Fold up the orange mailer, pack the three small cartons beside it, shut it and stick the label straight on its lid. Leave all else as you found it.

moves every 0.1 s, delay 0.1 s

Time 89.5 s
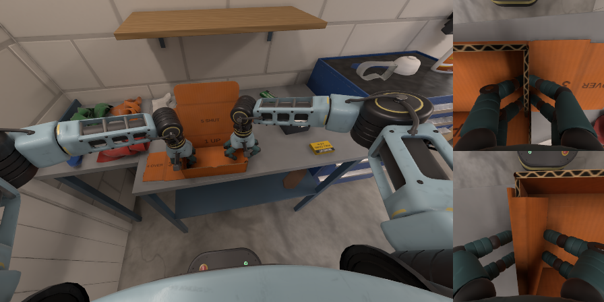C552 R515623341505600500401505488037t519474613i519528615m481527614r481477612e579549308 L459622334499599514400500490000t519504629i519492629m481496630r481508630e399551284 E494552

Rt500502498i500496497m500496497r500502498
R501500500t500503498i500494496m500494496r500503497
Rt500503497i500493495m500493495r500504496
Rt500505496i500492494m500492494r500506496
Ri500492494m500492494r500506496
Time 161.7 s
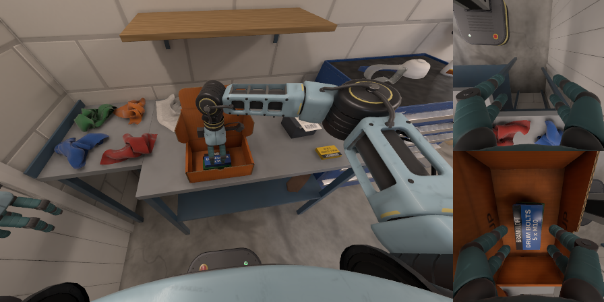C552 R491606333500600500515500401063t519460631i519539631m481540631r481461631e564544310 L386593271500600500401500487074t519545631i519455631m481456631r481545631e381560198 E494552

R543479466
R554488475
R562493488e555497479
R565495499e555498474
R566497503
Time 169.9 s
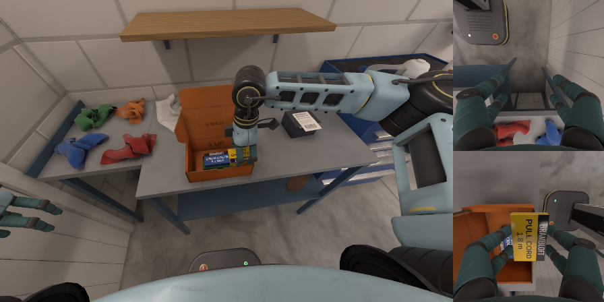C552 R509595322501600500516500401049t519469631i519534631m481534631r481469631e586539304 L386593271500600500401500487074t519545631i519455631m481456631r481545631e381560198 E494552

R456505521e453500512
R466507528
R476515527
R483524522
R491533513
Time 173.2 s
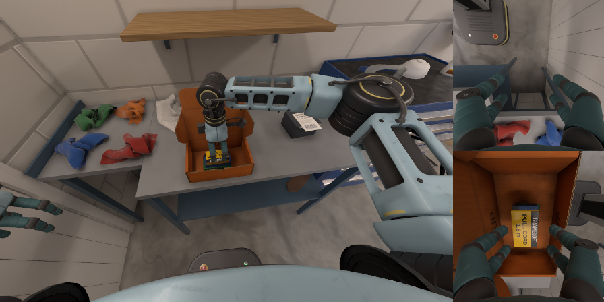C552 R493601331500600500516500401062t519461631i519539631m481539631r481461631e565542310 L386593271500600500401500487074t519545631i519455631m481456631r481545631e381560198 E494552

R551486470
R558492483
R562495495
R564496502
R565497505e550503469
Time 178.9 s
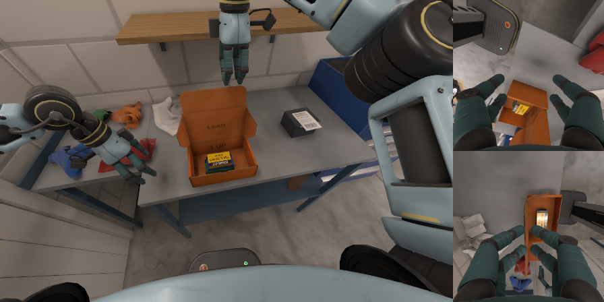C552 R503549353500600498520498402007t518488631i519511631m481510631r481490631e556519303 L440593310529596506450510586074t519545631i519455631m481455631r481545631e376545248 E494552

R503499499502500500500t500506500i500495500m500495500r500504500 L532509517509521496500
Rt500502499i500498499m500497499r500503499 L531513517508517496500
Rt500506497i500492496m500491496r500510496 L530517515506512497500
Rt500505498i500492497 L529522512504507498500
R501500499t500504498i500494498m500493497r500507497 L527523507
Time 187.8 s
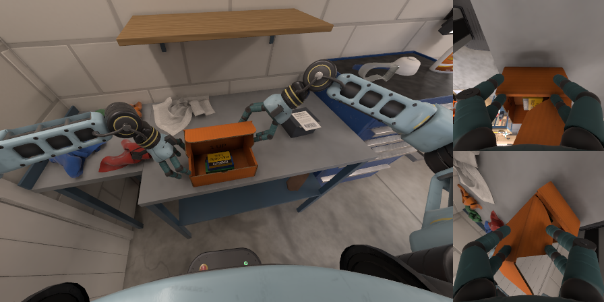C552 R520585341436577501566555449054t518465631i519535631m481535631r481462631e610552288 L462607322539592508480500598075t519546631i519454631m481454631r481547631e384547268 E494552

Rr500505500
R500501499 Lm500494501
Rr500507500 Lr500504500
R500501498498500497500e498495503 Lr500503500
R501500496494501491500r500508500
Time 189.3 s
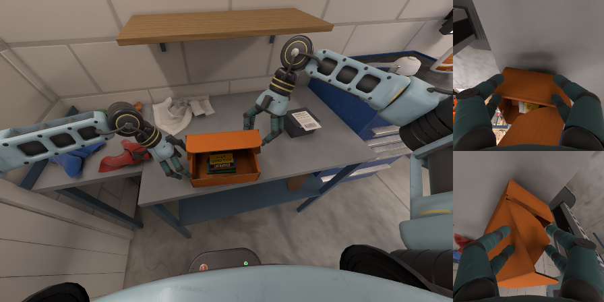C552 R524584333471591471568499427054t518465631i519535631m481536631r481468631e598545298 L463607321539592505480504598075t519546631i519454631m481445630r481547632e385548268 E494552

R505498495484509487500r500501500 Lm500509503
R504498495484509488500 Lm500512503
R503498496485508489500r500499500 Lm500515503r500501500
Lm500518503
R500501498497505495500 Lm500520502
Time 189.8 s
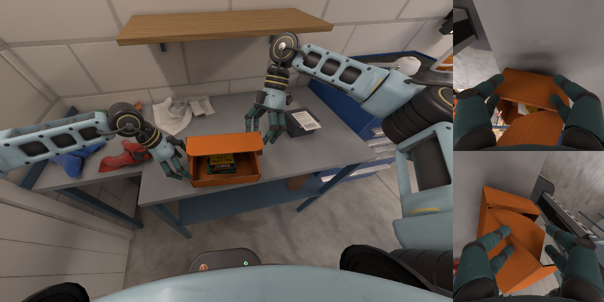C552 R526582331481586453554469422054t518465631i519535631m481535631r481467631e591543303 L463608321539592504480504598075t519546631i519454631m481443630r481545631e385548269 E494552

R494501494501509494500r500500501 Lm500522502
R489501492503515491500r500501500e501491498 Lm500523502
R485501491504518489500 Lm500522502
R485502491507518490500 Lm500518502
R489504493513514493500r500501500
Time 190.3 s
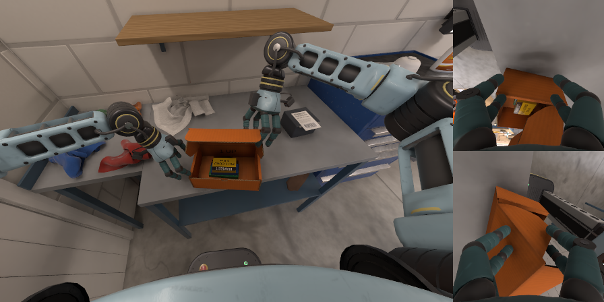C552 R522583329484590459534466413054t518465631i519535631m481538631r481465631e590541303 L462607321539592504481504598075t519546631i519454631m481455630r481546631e384548268 E494552

R495506494518510495500m500496500r500501500 Lm500514502
R499508495520507497500
R500509496522506499500m500495501 Lm500512502
R500510496522504501500m500494501 Lm500511503
R500512497523503502500
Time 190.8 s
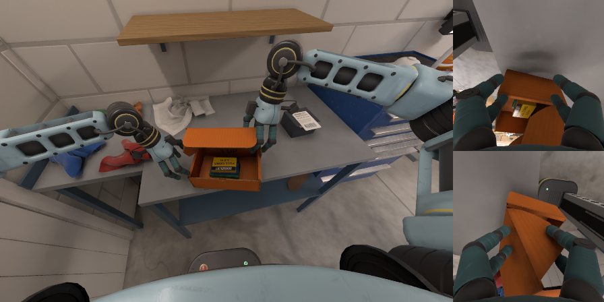C552 R521585327483598488521492403054t518465631i519535631m481537631r481464631e597538299 L462607321539592504482503598075t519546631i519454631m481457630r481546631e384548269 E494552

R500515498523502503500 Lm500510503
R499518500523501503500r500502500
R498521502522501503500 Lm500509503
R498524504521500503500r500503501
R497528504517500503500 Lm500509502
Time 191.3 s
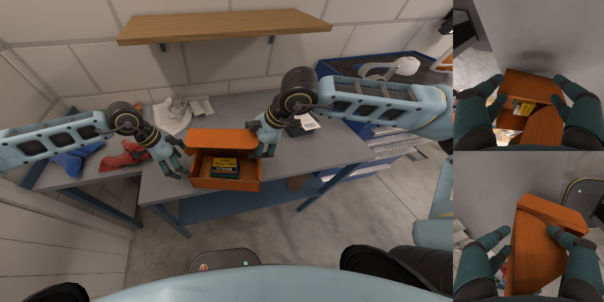C552 R521592328476595522519527405055t518465631i519536631m481532631r481464631e606540292 L462607322539592504482503598075t519546631i519454631m481456631r481546631e384548269 E494552

R495529501513500501500m500501500 Lm500508502
R492525496509502496500i500497501e493503507
R489520492504504489500i500495501r500501500 Lm500508502
R496501503501501499500i500494501m500501500 L496502501500500500500 B500500500
R497501502500500500500i500493501r500501499 Lm500507502
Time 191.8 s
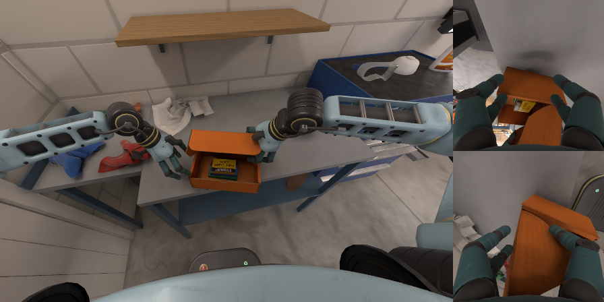C552 R521596329469590530519537409058t518465631i519539630m481533631r481466632e609544287 L461607322539592504482504598075t519546631i519454631m481456632r481546631e383548269 E494552

Ri500493501m500502500
Ri500493501m500503500r500501499 L499501500502499501500m500506500
Ri500492501 Lm500506500
R499501499t500493500i500499501m500511499r500493500 Lm500505500
R499498500i500501501m500514499r500491500 Lm500503499
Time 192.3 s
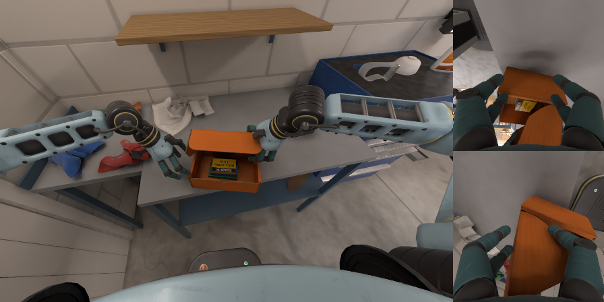C552 R522595329470591529519535408057t518465631i519538632m481533631r481465631e610543286 L462607321540592503483504598075t519546631i519454631m481457633r481546631e384548268 E494552

R500495500i500501500m500514499r500491500
R500493501t500493500i500507500m500516498r500489499 Lm500502499
R501491501t500493500i500508499m500513498r500493500
R501490501t500492500i500512499m500514498r500493500 Lm500502500
R502489501t500494500i500512499m500510499r500495500 Lm500501500
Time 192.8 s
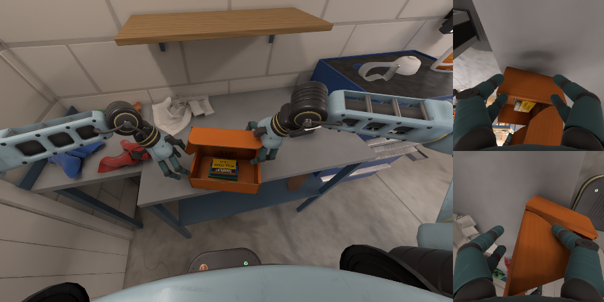C552 R523593329470591530519536409076t518453631i519545632m481553630r481452631e611543286 L462607321540592503483504598075t519546631i519454631m481457631r481546631e384548268 E494552

R504486501t500493500i500511499m500504501r500493500
R507484501t500494500i500506500m500499502r500494500 Lm500500501
R509482501m500496502 Lm500499500
R511483500t500499500i500499500m500496501r500498500
R516483498 Lm500499500
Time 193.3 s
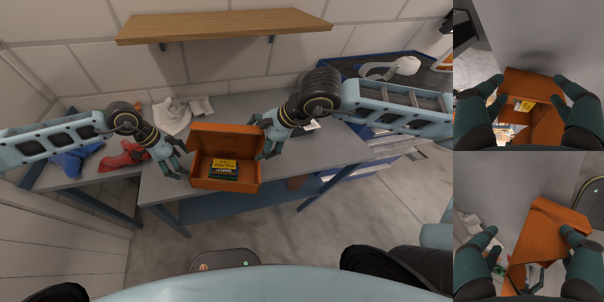C552 R525586330469590530519537409096t518445631i519557631m481557631r481445631e612542284 L462607321540592504482504598075t519546631i519454631m481456631r481546631e384548268 E494552

R522484495t500504500i500496500m500495500r500504500 Lm500498500
R529487491t500502500i500499500m500498500r500501500
R533490488t500507501i500489502m500489502r500511502 Lm500498500
R535496482t500505500i500495500m500494500r500505500 Lm500497500
R533501477498501499500i500491500
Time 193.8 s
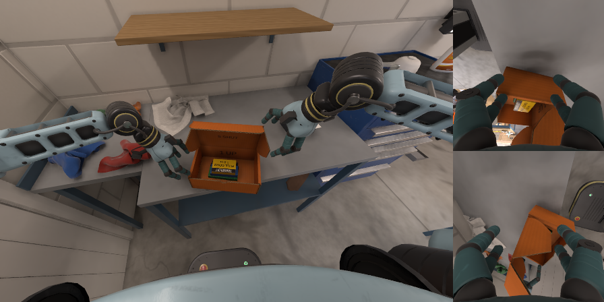C552 R537580327469590530518537409085t518449632i519550632m481550632r481450632e619543274 L462607321540592504482504598075t519546631i519454631m481456631r481546631e384548268 E494552

R522504474494505495500t500503499i500499499m500498499r500502499
R510506473490509492500t500504500i500497500m500496500r500503500 Lm500496500
R498507472487512489500t500505500i500497500m500495500r500504500
R492508470485513489500t500505500i500490500m500490500r500511500e488487526
R490509469485514488500t500505500m500495500
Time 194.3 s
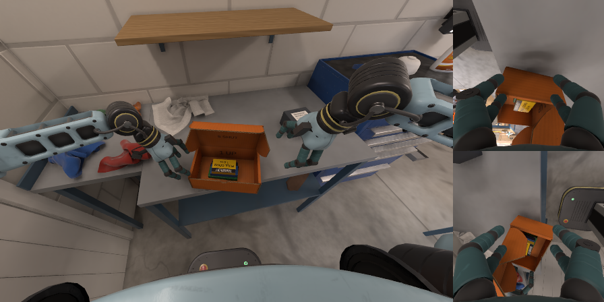C552 R544582315481596522511524404072t518456631i519545632m481544631r481455631e622544267 L462607321539592504482504598075t519546631i519454631m481454631r481546631e384548268 E494552

R489509469485514489500t500511500i500490500m500490500r500509500 Lm500497500
R487510473486513489500t500506500i500494499m500492499r500507499
R483511477488511491500t500514498i500482497m500479497r500518497
R475514484492507494500t500505500i500495500m500495500r500505500
R468516490t500505500i500495500m500496500r500505500
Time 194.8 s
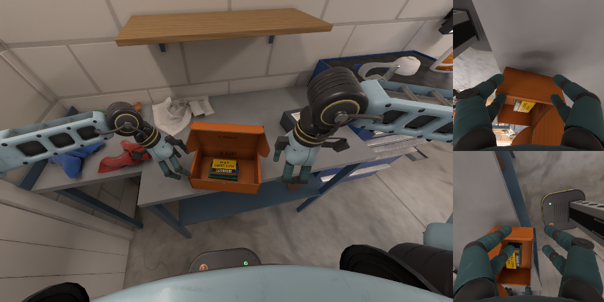C552 R538587303500600503493503400043t518470630i519528630m481527630r481472630e614539281 L462607321539592504482504598075t519546631i519454631m481454631r481546631e384548268 E494552

R462518495t500502500i500497500m500497500r500503500e467494533 Lm500498500
R463517498t500508498i500487497m500488497r500512497
R474511499t500503500i500496500m500496500r500504500
Rt500499501i500503501m500504501r500497501
Rm500507502
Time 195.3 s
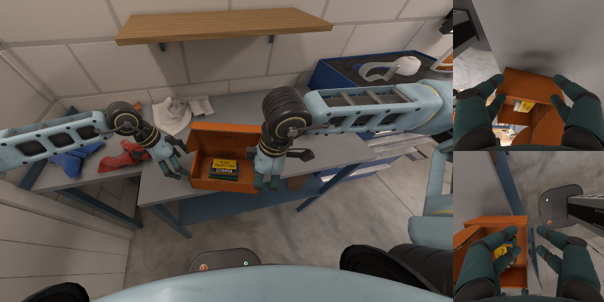C552 R524594301502600501492501400029t518475630i519521630m481521629r481479630e600536295 L462607321540592504482504598075t519546631i519454631m481453631r481546631e384548268 E494552

Lm500499500
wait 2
Ri500501500
R499500499 Lm500499500
Lm500500499
Lm500500499
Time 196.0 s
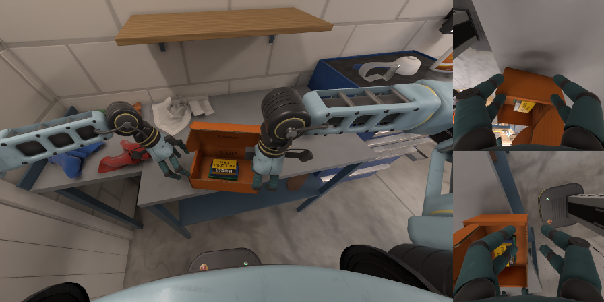C552 R524594301501600501492501400038t518473631i519527631m481527631r481474631e600536295 L462607321539592504482504598075t519546631i519454631m481453631r481546631e384548268 E494552

Lm500501500
hold
hold
R483510502503500500500t500502499i500496499m500496499r500503499 L496493500
R469521505506500500500t500508498i500487497m500488497r500512497 L489485499
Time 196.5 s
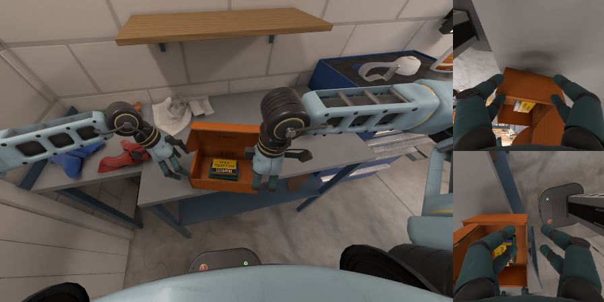C552 R524594301501600501492501400038t518473631i519527631m481527631r481474631e599536295 L462607321539592504482504598075t519546631i519454631m481453631r481546631e384548268 E494552

R470529504t500505500i500495500m500495500r500504500 L478475498502499502500
R482532502t500503501r500502501 L472470496503499503500
R494533499t500504500i500493499m500493499r500507499 L479476495
R500532499t500499500i500501500m500501500r500499500
R502522499501501501500t500500501i500502501m500501501r500499501
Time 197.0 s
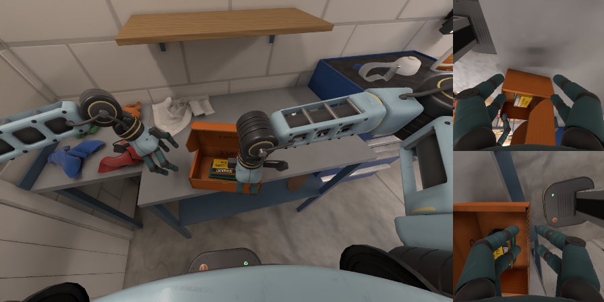C552 R514606302501600506492506401024t518479631i519520631m481520630r481480630e589540303 L454598320537593507481500598075t519546631i519454631m481454631r481546631e381545261 E494552

R501511500i500504501m500504501
Rr500498501 L500499500
L500499499
Rt500500499 L500499499501500500500
Rt500507499i500495500m500495500r500505500
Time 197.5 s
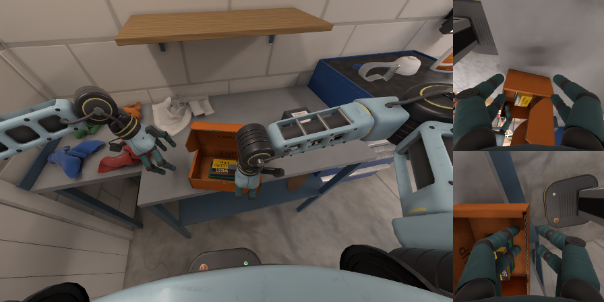C552 R514612303501600507491507401026t518479632i519521631m481521631r481479631e589543303 L453597320537593507481501598075t519546631i519454631m481454631r481546631e380545260 E494552

hold
Rt500505500r500505500
Rt500504500i500495500m500495500r500505500
Rt500504500i500495500m500496500r500505500
Rt500505500i500495500m500495500r500505500
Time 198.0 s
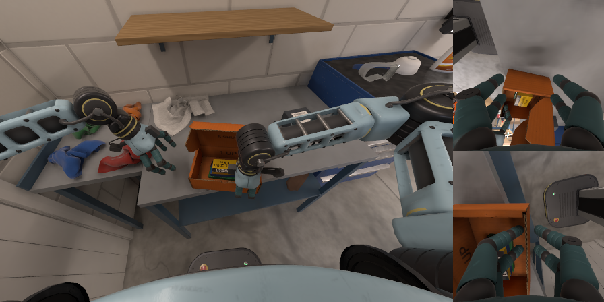C552 R514612303501600507491507401014t518486631i519516631m481516631r481484631e589543303 L453597320537593507481500598075t519546631i519454631m481454631r481546631e380545260 E494552

Rt500505500i500495500m500495500r500505500
Rt500505500i500495500m500495500r500505500
Rt500499500i500495500m500495500r500505500
Rt500499500i500495500m500495500r500505500
Ri500499500m500495500r500501500
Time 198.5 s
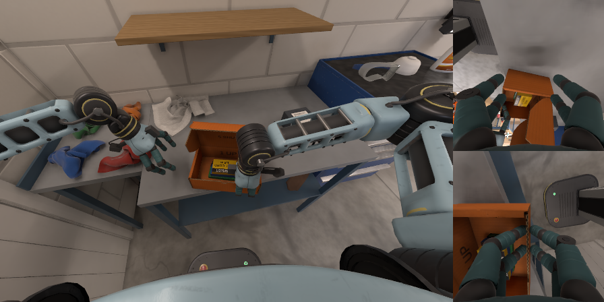C552 R514612303501600507491507401002t518491631i519509631m481509631r481491631e589543303 L453597320537593507481500598075t519546631i519454631m481454631r481546631e380545260 E494552

Rt500505498i500494497m500494497r500507497
Rt500513494i500482490m500483490r500519489
Rt500519490i500473483m500474483r500529482
Rt500519489i500471481m500472481r500530480
hold
Rt500518490
hold
R500499500500499500500
R500499508500494500500
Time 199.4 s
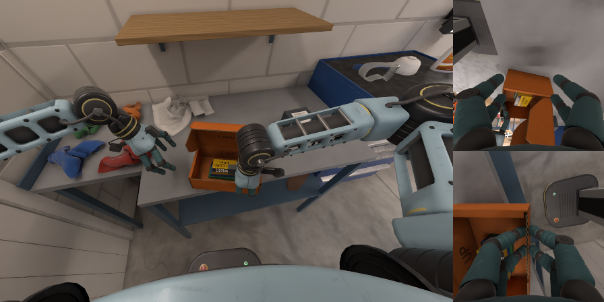C552 R514612303501600507491507401000t518493630i519506630m481506630r481493631e589543303 L453597320537593507481500598075t519546631i519454631m481454631r481546631e380545260 E494552

R499499516500490500500
R499499522500487500500
R498499524501486500500e500496500
R497499525501485500500
R497499524501486500500
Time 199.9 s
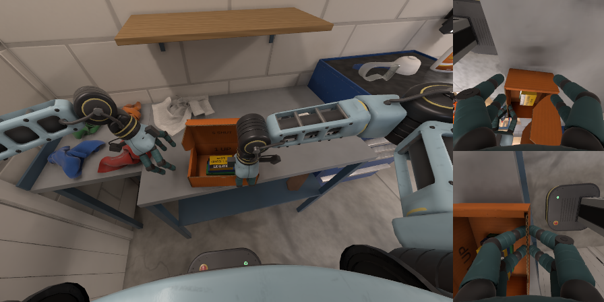C552 R513612311500600507508507401000t518493630i519506630m481506630r481493631e589543303 L453597320537593507481500598075t519546631i519454631m481454631r481546631e380545260 E494552

R498499516500490500500
hold
hold
hold
hold
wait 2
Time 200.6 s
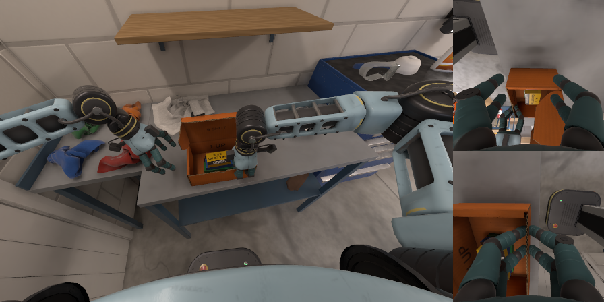C552 R513612316499600506519506402000t518493630i519506630m481506630r481493631e588542303 L453596320537593507481500598075t519546631i519454631m481454631r481546631e380545260 E494552

R500498498
hold
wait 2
R501499499t500520488i500468477m500470478r500533476 L515509502500502501500
Rt500522487i500466474m500467476r500535474 L527518505500504501500
Rt500523486i500465473m500467475r500536473 L528521505500504500500e515502525
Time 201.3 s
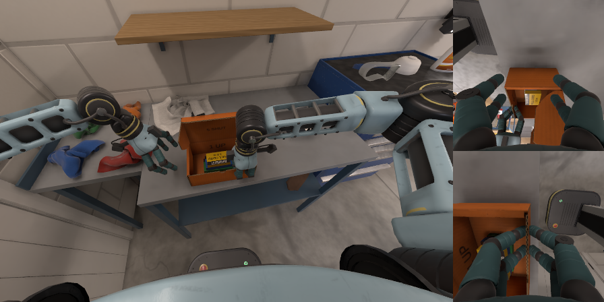C552 R513611316499600506519506402000t518493630i519506630m481506630r481493631e588542304 L455598321536593507483500598075t519546631i519454631m481454631r481546631e381545262 E494552

Rr500536472 L520518503
L511515500
Rt500518490i500472481m500473482r500529481 L505514498
Rt500506497i500490495m500490495r500511495 L503513499
Rt500499500i500501500m500501500r500499500 L502512499
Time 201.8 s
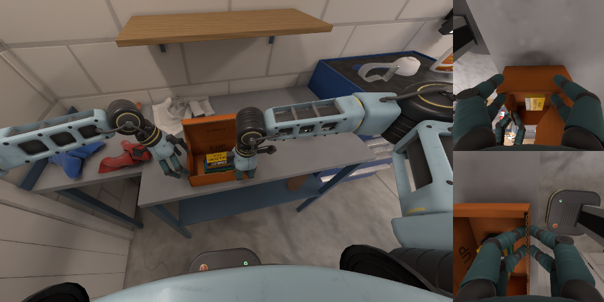C552 R513613316499600506519506402000t518493630i519506630m481506630r481493631e588542304 L462607322537593506485500599075t519546631i519454631m481454631r481546631e385548268 E494552

Rt500497500i500503500m500503500r500497500 L502512499r500500501
R500496500t500500499i500501500m500501500r500500499
R500478499t500499499i500502499m500502499r500499499
R504460499500499501500t500495500i500507500m500506500r500494499 Lm500500502
R520455500500496503500t500482501i500516501m500517501r500482500
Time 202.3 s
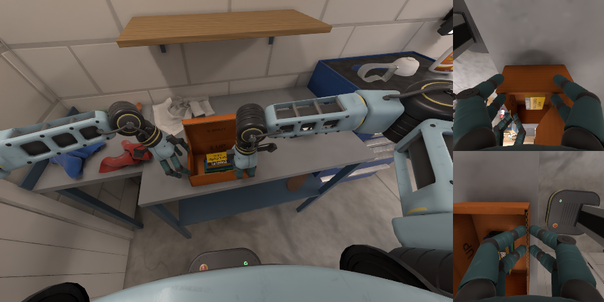C552 R513608317499600507519507402003t518490630i519509630m481509630r481489631e588542304 L462607323539592506485500599075t519546631i519454631m481454630r481546631e385548269 E494552

R537462504500492506500t500490501i500508501m500508501r500491500
R551470507500488508500t500488500i500513500m500514500r500488500 Lm500501502
R556475509500487508500t500496500i500507500m500507500r500495500 Lm500501502
R553474515500486508500t500494500i500509500m500509500r500493500
R547471523500486509500t500495500i500507500m500507500r500494500 Lm500501502
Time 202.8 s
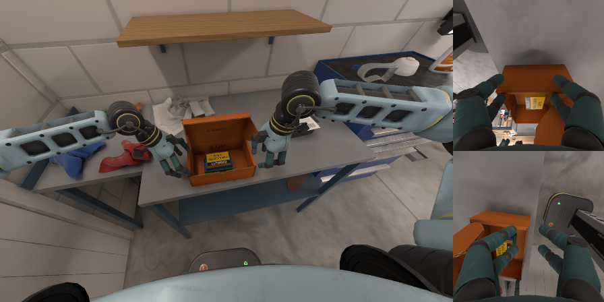C552 R530592319487599506532510406035t518474631i519525631m481525631r481474631e606540291 L462607323539592506485500599075t519546631i519454631m481454631r481546631e384548269 E494552

R538467532500485509500i500506500r500495500 Lr500499502
R530465538500486509500t500495500i500505500m500505500r500495500
R518465542500485509500
R507468542500485509500t500496500i500504500m500504500r500496500 Lm500500502r500499501
R493477538500485509500
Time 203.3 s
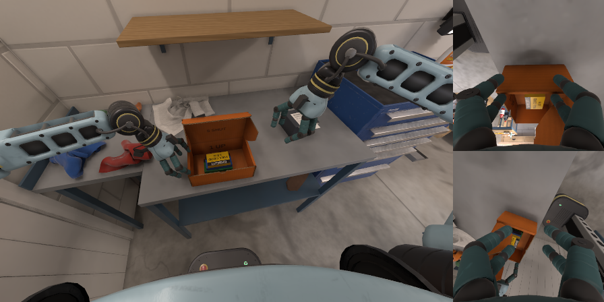C552 R544577334471596501551516416049t518467631i519532631m481532631r481468631e614541282 L462607323539592506485500599075t519546631i519454631m481454631r481546632e384548270 E494552

R481486533501486509500m500503500
R474493530501486509500
R473496527501488508500i500501500r500499500
R481498518501492506500
hold
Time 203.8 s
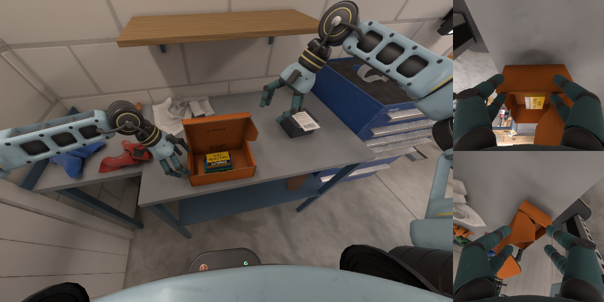C552 R536571348459591493566524428053t518465630i519534631m481535631r481466631e604540293 L462607323539592506485500599075t519546631i519454631m481453631r481546632e385548269 E494552

R497500502 Lm500501501
R500500501500500500500 Lm500502501
R500501501
Lr500500501
Lr500499500
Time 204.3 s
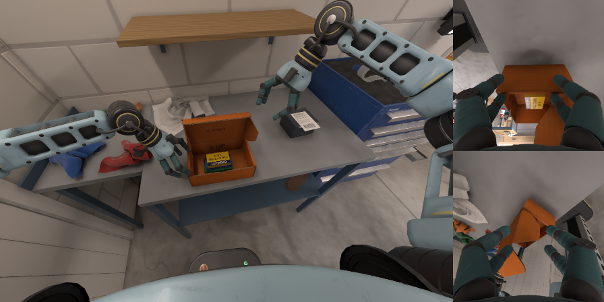C552 R534571349458590493567525430053t518465630i519535631m481535631r481465631e602540295 L462607323539592506485500599075t519546631i519454631m481454631r481546631e384548269 E494552

Lr500499500
R500501501 Lr500499500
R500501502 Lr500500501
Lr500500501
hold
hold
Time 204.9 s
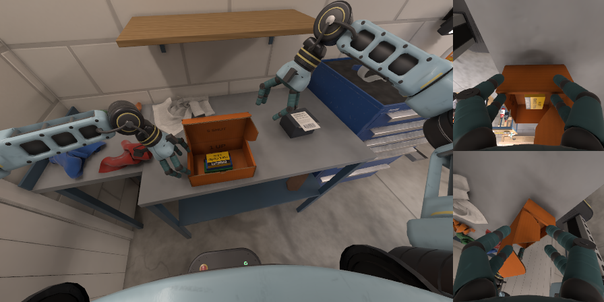C552 R534571350458590493566525430053t518465630i519535631m481535631r481465631e602540295 L462607323539592505485500599075t519546631i519454631m481454631r481546631e385548269 E494552

R491518504502500507500e505506496
R482532506505500514500e509516494
R475532505505499513500
R473520501504498508500
R471509497
